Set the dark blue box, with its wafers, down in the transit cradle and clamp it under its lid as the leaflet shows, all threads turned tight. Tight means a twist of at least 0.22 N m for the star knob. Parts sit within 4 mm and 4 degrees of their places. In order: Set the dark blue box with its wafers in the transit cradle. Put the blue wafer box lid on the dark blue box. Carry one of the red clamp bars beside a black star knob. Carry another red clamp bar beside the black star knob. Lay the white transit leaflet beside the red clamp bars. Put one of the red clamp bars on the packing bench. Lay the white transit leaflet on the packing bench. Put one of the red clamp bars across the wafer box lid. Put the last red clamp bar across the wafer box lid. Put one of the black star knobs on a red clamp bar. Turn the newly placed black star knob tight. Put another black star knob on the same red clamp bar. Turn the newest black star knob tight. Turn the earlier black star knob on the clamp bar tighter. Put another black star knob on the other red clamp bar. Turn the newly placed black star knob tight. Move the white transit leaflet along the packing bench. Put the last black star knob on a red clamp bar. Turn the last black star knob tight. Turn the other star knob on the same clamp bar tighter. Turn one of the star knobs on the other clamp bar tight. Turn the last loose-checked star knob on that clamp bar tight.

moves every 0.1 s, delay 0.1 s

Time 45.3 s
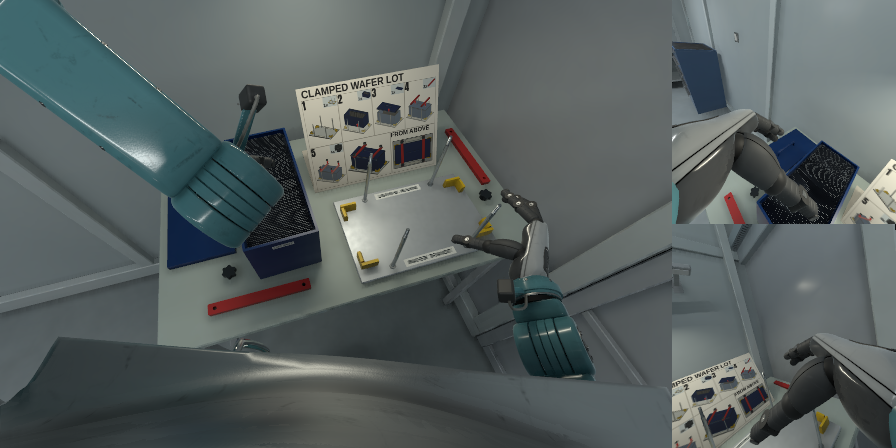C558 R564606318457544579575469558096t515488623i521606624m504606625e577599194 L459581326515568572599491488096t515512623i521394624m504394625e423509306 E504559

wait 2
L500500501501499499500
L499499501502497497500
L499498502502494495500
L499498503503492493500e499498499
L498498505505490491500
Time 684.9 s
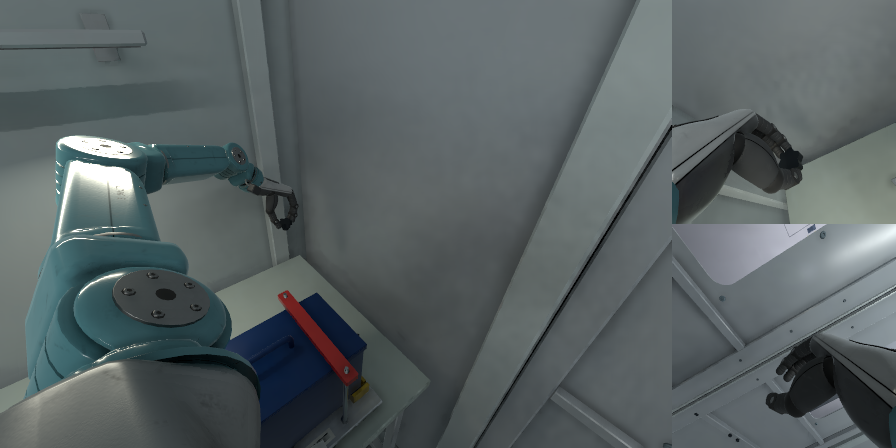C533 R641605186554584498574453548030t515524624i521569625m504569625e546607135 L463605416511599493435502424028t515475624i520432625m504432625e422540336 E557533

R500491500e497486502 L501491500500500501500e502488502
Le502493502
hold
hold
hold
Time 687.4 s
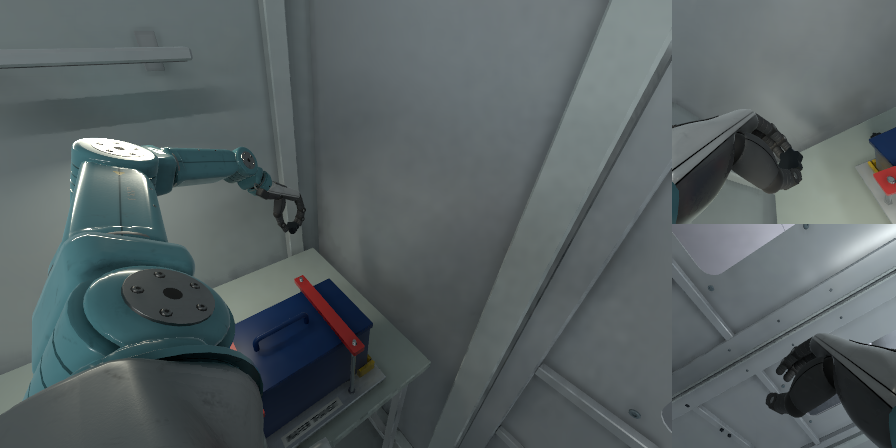C533 R643607187553585498575454548030t515524624i521569625m504569625e547607136 L469608415510599492432501427028t515475624i520432625m504432625e424540338 E557533

L540508480500510500500
L547509475500512500500
L549509471500513500500
Re500500500 L548509468500513500500e509503506
L545508468500512499500e509504506
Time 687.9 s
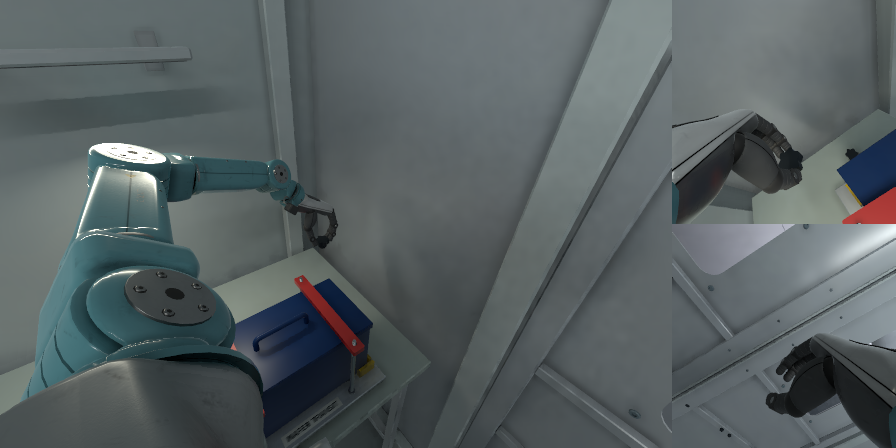C533 R643607187553585498575454548030t515524624i521569625m504569625e547607136 L492612403507599491418501442028t515475624i520432625m504432625e427542340 E557533

L542508467499510500500e508508505
L539505470500509499500
L534504471500508499500
L530502474500505500500e507510502
L526501477499503500500e507511502
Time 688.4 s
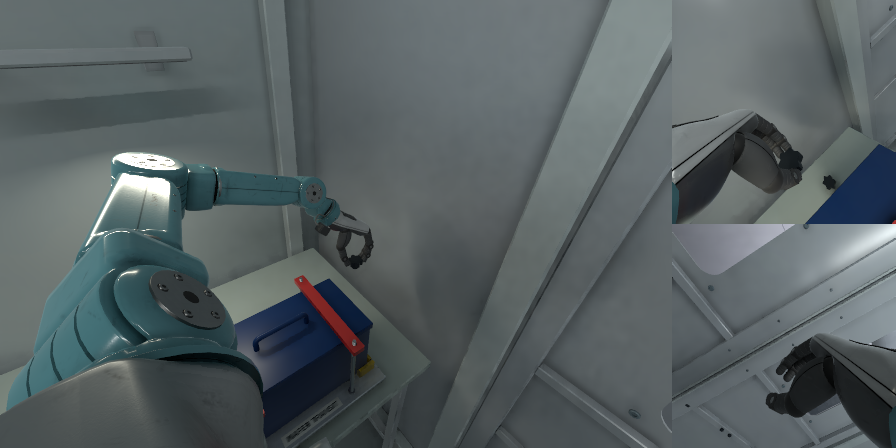C533 R643608187553585498575454548030t515524624i521569625m504569625e547607136 L512616387506599489410501457028t515475624i520432625m504432625e431546343 E557533

L521501481e505512501
L517499485500499499500e503515500
L514498488500497500500e499538493
L511497490500495500500e500551489
L506496494500491500500e503556485
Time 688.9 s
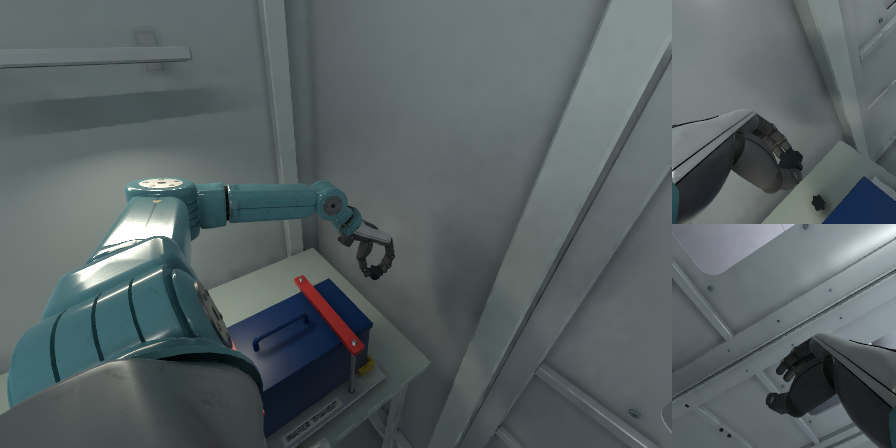C533 R643607187553584498575454548030t515524624i521569625m504569625e547607136 L523616377506599489411501455028t515475624i520432625m504432625e434562341 E557533

L503493498501488500500e507553483
L499491502501485500500e512550482
L492491505500480500500e513547479
L482490510500473500500e513542477
L469490514500467500500e510536476
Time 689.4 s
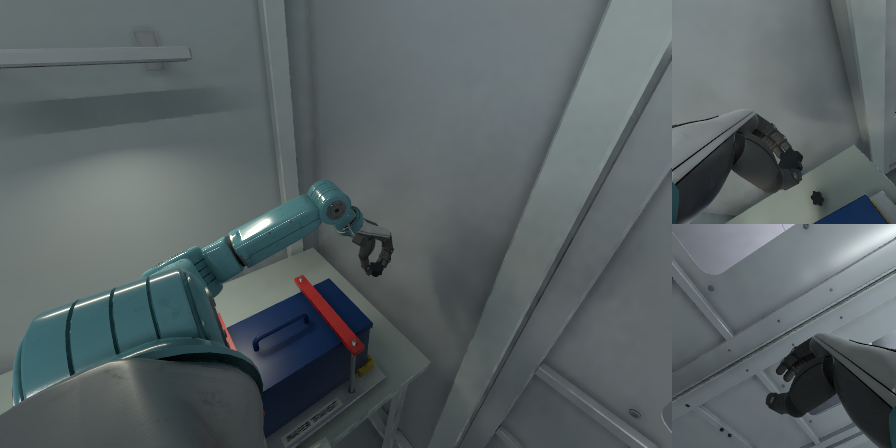C533 R643607187553585498575454548030t515524624i521569625m504569625e547607136 L521612378510599491426501432028t515475624i520432625m504432625e437583333 E557533

L457491516500463500500e505529477
L448492516500462501500e501522478
L444494513501464501500e497516480
L445495509501467501500e494512483
L450496505500471501500e494509486
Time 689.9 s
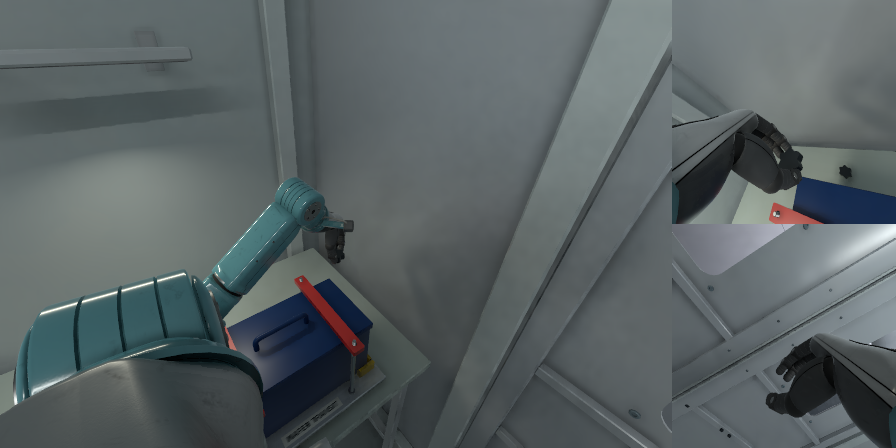C533 R643607187553585498575454548030t515524624i521569625m504569625e547607136 L496608386514599499483501401028t514475624i520432625m504432625e439598321 E557533

L457496502500476501500e495506488
L465497500500481501500
L474498499500487501500
L484498500500492501500
L494499500
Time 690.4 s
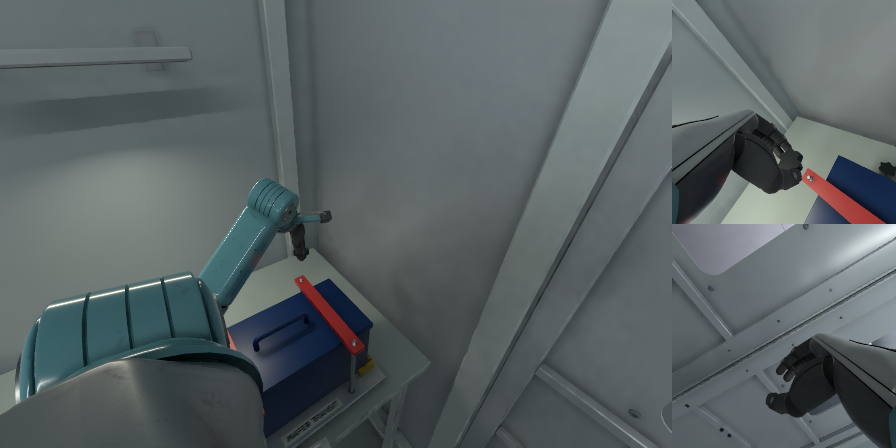C533 R643607187553584498575454548030t515524624i521569625m504569625e547607136 L476607386513599503520500402028t514475624i520432625m504432625e437601314 E557533

hold
hold
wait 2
L501499501
hold
hold
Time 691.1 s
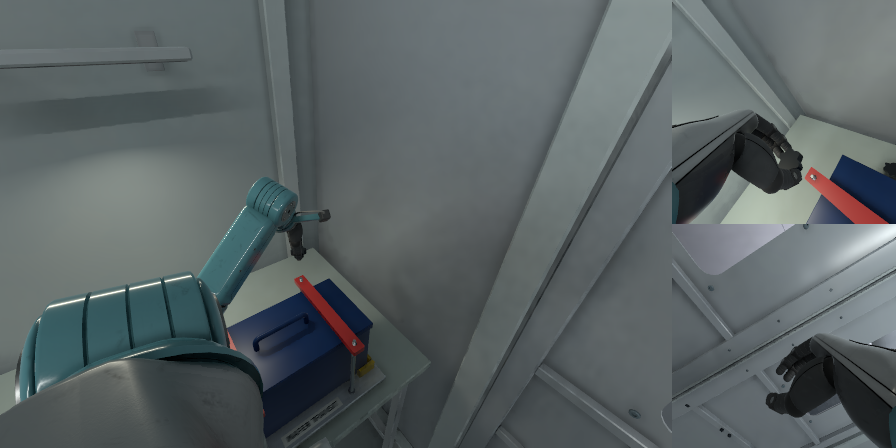C533 R643608187553585498575454548030t515524624i521569625m504569625e547607136 L475607386512599503521501402028t514475624i520432625m504432625e436601314 E557533

L500501500
L500506501501499500500
L500512501
L500518501500500500500
L500522501
L500523501
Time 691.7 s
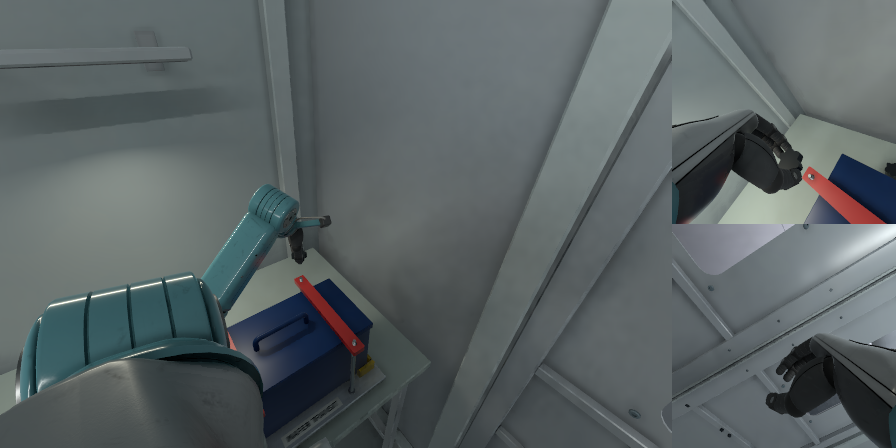C533 R643608187553585498575454548030t515524624i521569625m504569625e547607136 L475613387512599504522501402028t514475624i520432625m504432625e437603311 E557533

L500521501
L499517501
L500513501t501482495i501512496m500506498
L500507501
hold
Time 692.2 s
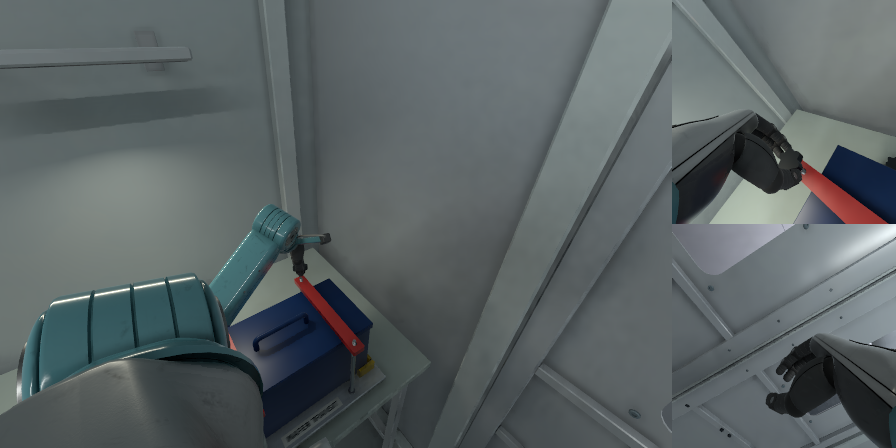C533 R643607187553585498575454548030t515524624i521569625m504569625e547607136 L475622388512599504522501402028t514475624i521433625m504432625e437605307 E557533

hold
hold
L500502499
L500504499
L500505499
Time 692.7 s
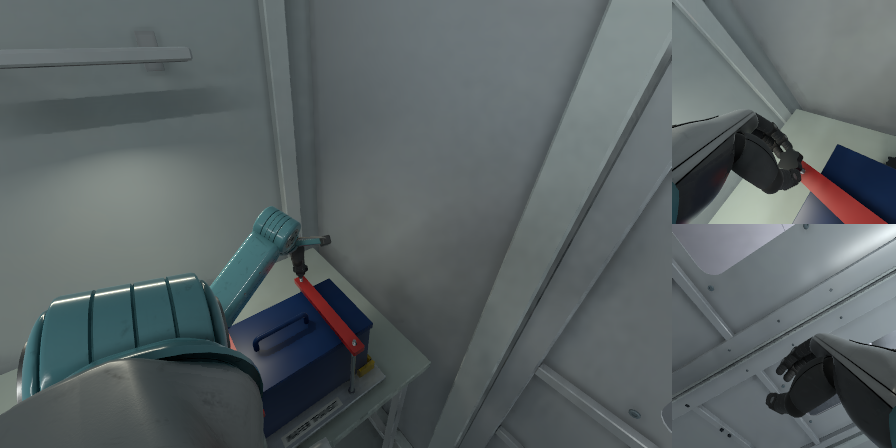C533 R643607187553585498575454548030t515524624i521569625m504569625e547607136 L475622387512599504522501402028t513475624i522433625m504432625e437606306 E557533

L499505499
L499505499
L500505500501499500500
L500505500t503482495
L500505500500503500500
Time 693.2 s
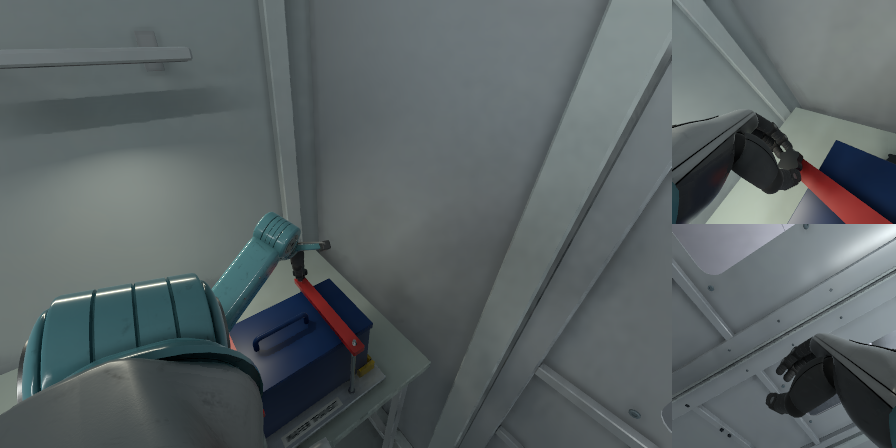C533 R643607187553585498575454548030t515524624i521569625m504569625e547607136 L475625387512599505523502403028t513475624i522433625m504432625e437607305 E557533

L500503500500520500500
L500502501500537500500
L501502501500546500500
L501502501500548500500
L501502501500549500500
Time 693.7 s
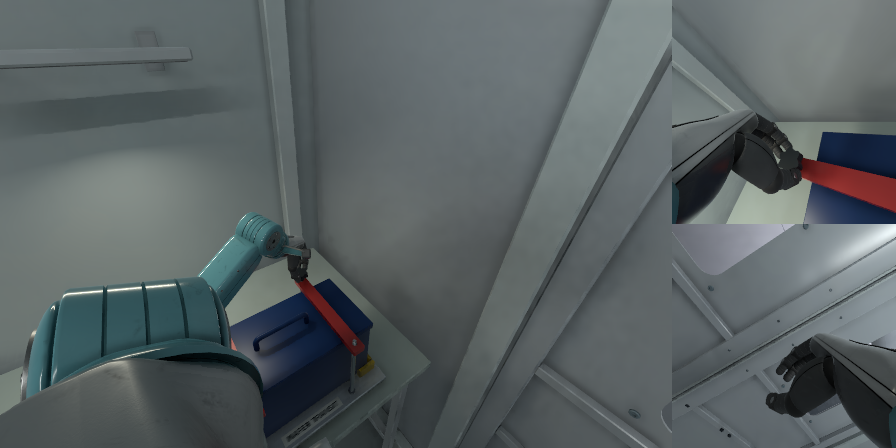C533 R643608187553584498575454548030t515524624i521569625m504569625e547607136 L475626387512599498471502404028t514475624i522432625m504433625e425598307 E557533

L501502500499549500500
L501502500499548500500
L502502500500548500500e508479533
L502502499500549500500t503482495
L502502499500546500500
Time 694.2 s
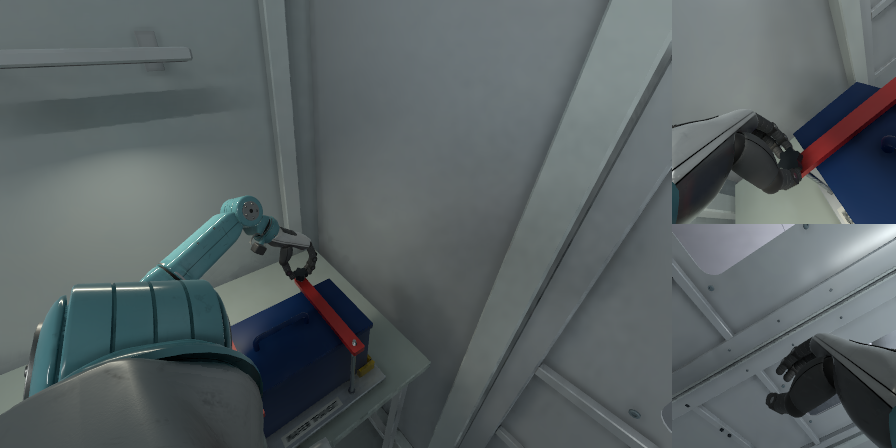C533 R643608187553585498575454548030t515524624i521569625m504569625e547607136 L476626387506599489408501461028t514475624i522433625m504433625e424585323 E557533

L501502499500529500500
L500501499499511500500
hold
hold
Lt502486497i499509498m500504499
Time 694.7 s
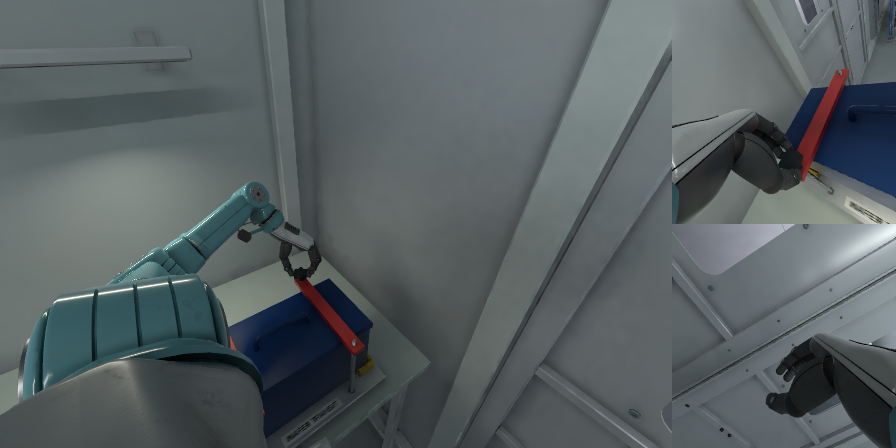C533 R643607187553585498575454548030t515524624i521569625m504569625e547607136 L476626387502599488400501494028t515476624i522433625m504433625e428581329 E557533

Lt501495499i500503499m500501499
Lt500501500i500499500m500499500
Lt500501500i500499500m500499500
Lt500502500i500498500m500498500
Lt500502500i500498500m500498500
Lt500505500i500494500m500493500
Lm501493500
L500500500i499496500
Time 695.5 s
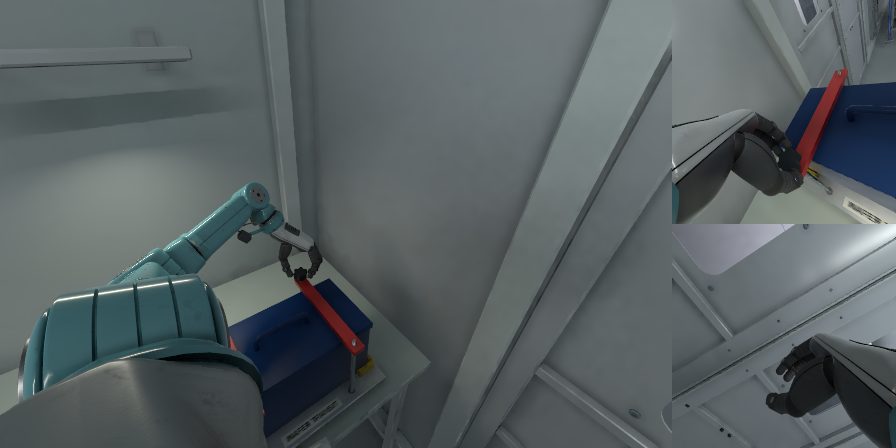C533 R643607187553585498575454548030t515524624i521569625m504569625e547607136 L475626387501599487400501494041t514481624i522426625m504426625e428581329 E557533

Lt501501500
L500499500t501502500i499497500m500498500
L501493500
L502487500501500499500t500502500
L504484501501500496500
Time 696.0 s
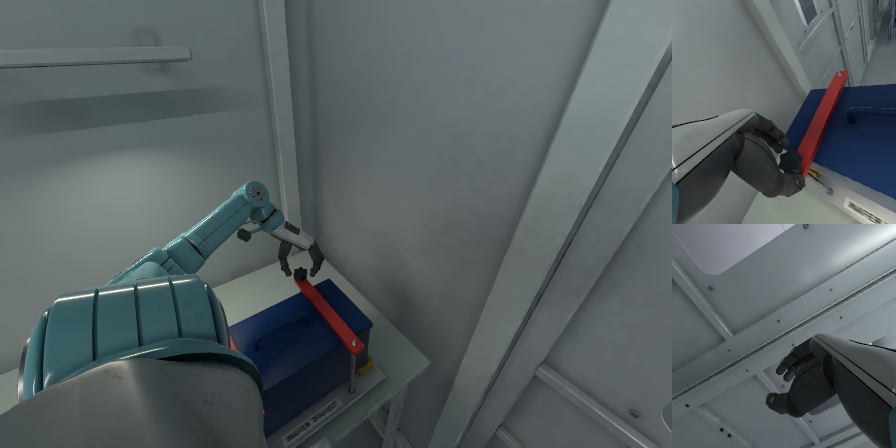C533 R643607187553585498575454548030t515524624i521569625m504569625e547607136 L476624387502599488400501495046t515484624i521423625m504422625e428581329 E557533

L506485501501500492500
L507487501501500488500
L507490501502499486500
L506493500502499486500
L505497500502499487500
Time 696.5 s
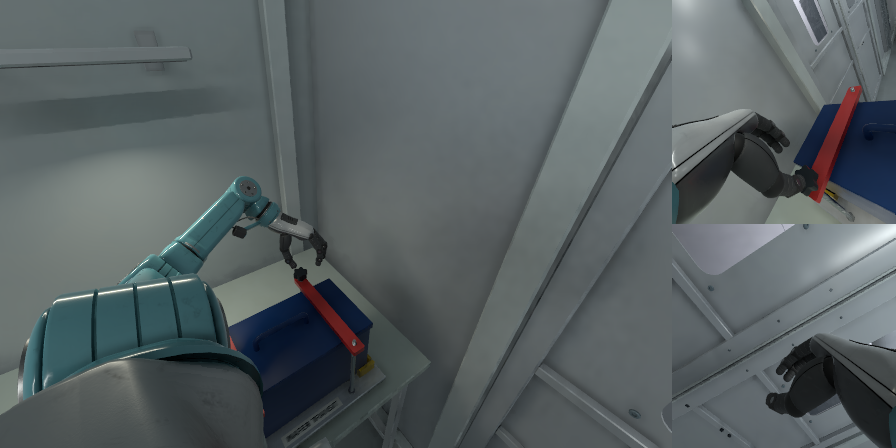C533 R643607187553585498575454548030t515524624i521569625m504569625e547607136 L480618387520598491402519494047t515484624i521422625m504422625e428583327 E557533

L503499500502499490500
L501500501501499493500
L500500500500500496500
hold
hold
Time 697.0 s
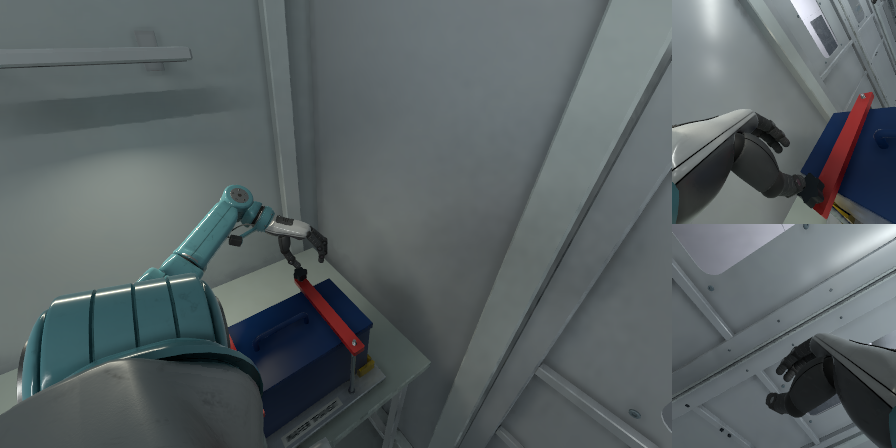C533 R643607187553585498575454548030t515524624i521569625m504569625e547607136 L481617388533594493406533494047t515484624i521422625m504422625e429587324 E557533

Li500499501
Lt516492501i501489500m500495502
Lt540473494i502472497m500476503
Lt552451478i504450483m500453496
Lt538436461i504451477m500439481
Lt502434454m500455480
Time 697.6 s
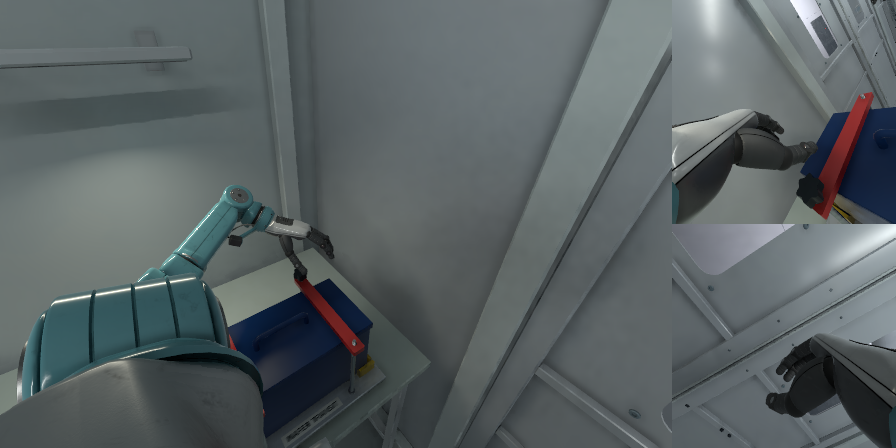C533 R643607187553585498575454548030t515524624i521569625m504569625e547607136 L481617388533594493406533494050t570441606i525375613m504376623e429587324 E557533

Lt488456469m500476485
Lt485477482i501493493
Lt494496499i497506506m500503503
Lt497514509i491536523m499539518
Lt490529514i490571527m500586504
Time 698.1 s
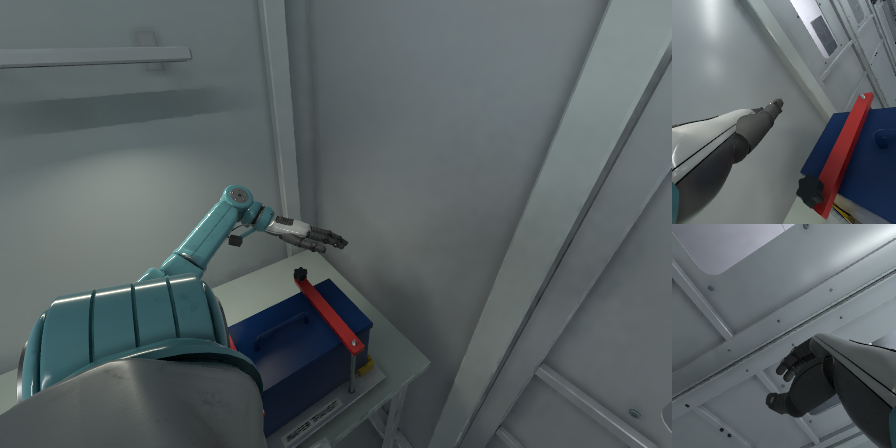C533 R643607187553585498575454548030t515524624i521569625m504569625e547607136 L481617388533594493406533494019t557400578i522370610m504363616e429587324 E557533

Lt478542509i495579515m502593468
Lt470544497i499554502m503562449
Lt476532494i501525497
Lt486518495i500507498
Li500503499
